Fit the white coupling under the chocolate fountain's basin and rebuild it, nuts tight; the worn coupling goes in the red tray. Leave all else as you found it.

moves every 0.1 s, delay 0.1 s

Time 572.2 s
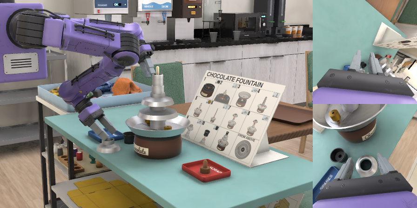C513 R459621636568571480472500404070e476537602 L495579731536584460557446438026e394522734

R499507501
R499507501
R500508501
R500507500
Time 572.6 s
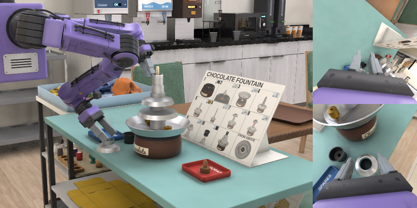C513 R458623636568571480472500404070e475538602 L495579731536584460557446438026e394522734

R500507500e498508498
R500507500
R500506500
hold
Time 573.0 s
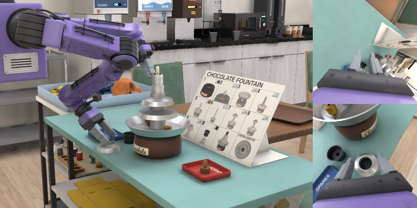C513 R458625636568571480472500404070e475540602 L495579731536584460557446438026e394522734

hold
R500501500500500500465
hold
hold
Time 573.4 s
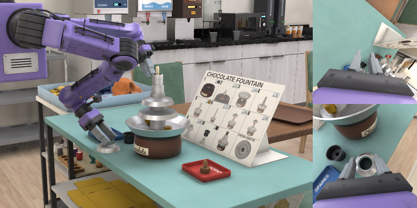C513 R458626636568571480472500404046e475541602 L495579731536584460557446438026e394522734

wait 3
R499493500
R499484500
R500467500e507477499
R500452500e510465498
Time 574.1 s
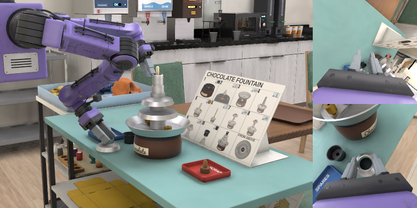C513 R458623636568571480472500404046e476538602 L495580731536584460557446438026e394522734

R500439500e510454498
R500431500e507445500
R501427500e505440497 Le501500500
R502425499e501438494
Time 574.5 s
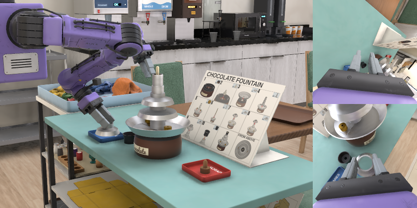C513 R458604637567571481472500404046e479522601 L495579731536584460557446438026e394522734

R505425499499500499500e502439484
R509425498499499499500e500443476
R517427496499498499500
R525429495500497500500
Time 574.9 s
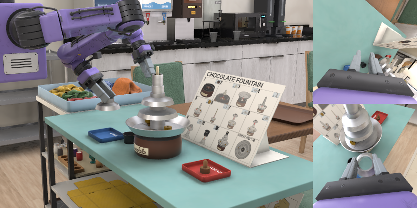C513 R460580636568571481473500404046e479503594 L495580731536584460557446438026e394522734

R534433493500496500500
R541438493500495499500e498475440
R548443492500494499500e498489437
R554448491500494499500e498503438
